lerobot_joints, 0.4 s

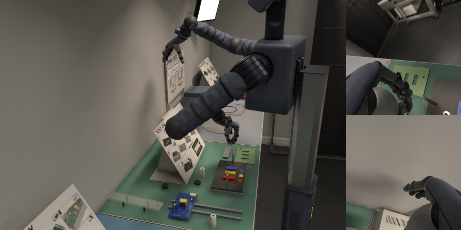R joints 87 34 -61 95 -122 96 -129, 611 -148 511, 0 0 -100, 100 0 0, 96, tips 15 -12 123, 21 106 124, 4 106 125, -13 107 122, -28 104 102. L joints 49 22 -94 113 65 -55 -32, 238 -66 143, 1 -1 -100, 49 87 0, 5, tips 15 -37 124, 24 -56 126, 6 -57 125, -10 -42 57, -22 -41 51. Torso joints 929. Base. Camera -250 1221 822, 50 -78 -36, -85 -53 -5
{"right_j1.pos": 86.8, "right_j2.pos": 33.7, "right_j3.pos": -61.0, "right_j4.pos": 95.2, "right_j5.pos": -122.1, "right_j6.pos": 96.0, "right_j7.pos": -128.8, "right_grip.pos": 100, "right_thumb_x.pos": 15.0, "right_thumb_y.pos": -12.0, "right_thumb_z.pos": 123.1, "right_index_x.pos": 21.1, "right_index_y.pos": 105.6, "right_index_z.pos": 124.2, "right_middle_x.pos": 4.0, "right_middle_y.pos": 106.2, "right_middle_z.pos": 125.3, "right_ring_x.pos": -12.5, "right_ring_y.pos": 106.7, "right_ring_z.pos": 121.6, "right_little_x.pos": -28.1, "right_little_y.pos": 104.4, "right_little_z.pos": 102.2, "left_j1.pos": 48.8, "left_j2.pos": 21.7, "left_j3.pos": -94.2, "left_j4.pos": 113.2, "left_j5.pos": 65.3, "left_j6.pos": -55.0, "left_j7.pos": -32.1, "left_grip.pos": 5, "left_thumb_x.pos": 14.6, "left_thumb_y.pos": -36.8, "left_thumb_z.pos": 124.4, "left_index_x.pos": 24.2, "left_index_y.pos": -56.3, "left_index_z.pos": 125.7, "left_middle_x.pos": 6.1, "left_middle_y.pos": -57.4, "left_middle_z.pos": 124.7, "left_ring_x.pos": -10.3, "left_ring_y.pos": -41.9, "left_ring_z.pos": 56.5, "left_little_x.pos": -21.6, "left_little_y.pos": -41.2, "left_little_z.pos": 51.3, "t1.pos": 929.2, "forward.pos": 0.0, "left.pos": 0.0, "turn_left.pos": 0.0}

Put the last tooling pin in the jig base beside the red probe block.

{"right_j1.pos": 86.8, "right_j2.pos": 33.8, "right_j3.pos": -61.0, "right_j4.pos": 95.2, "right_j5.pos": -122.1, "right_j6.pos": 96.0, "right_j7.pos": -128.8, "right_grip.pos": 100, "right_thumb_x.pos": 14.9, "right_thumb_y.pos": -11.9, "right_thumb_z.pos": 123.1, "right_index_x.pos": 21.1, "right_index_y.pos": 105.6, "right_index_z.pos": 124.2, "right_middle_x.pos": 3.9, "right_middle_y.pos": 106.2, "right_middle_z.pos": 125.3, "right_ring_x.pos": -12.6, "right_ring_y.pos": 106.7, "right_ring_z.pos": 121.6, "right_little_x.pos": -28.2, "right_little_y.pos": 104.3, "right_little_z.pos": 102.2, "left_j1.pos": 52.0, "left_j2.pos": 33.1, "left_j3.pos": -101.2, "left_j4.pos": 121.6, "left_j5.pos": 77.8, "left_j6.pos": -59.5, "left_j7.pos": -60.2, "left_grip.pos": 0, "left_thumb_x.pos": 16.5, "left_thumb_y.pos": -48.5, "left_thumb_z.pos": 120.3, "left_index_x.pos": 22.5, "left_index_y.pos": -49.4, "left_index_z.pos": 123.4, "left_middle_x.pos": 5.6, "left_middle_y.pos": -52.9, "left_middle_z.pos": 122.1, "left_ring_x.pos": -10.2, "left_ring_y.pos": -43.4, "left_ring_z.pos": 55.8, "left_little_x.pos": -21.5, "left_little_y.pos": -41.9, "left_little_z.pos": 50.5, "t1.pos": 929.2, "forward.pos": -0.1, "left.pos": 0.0, "turn_left.pos": 0.0}
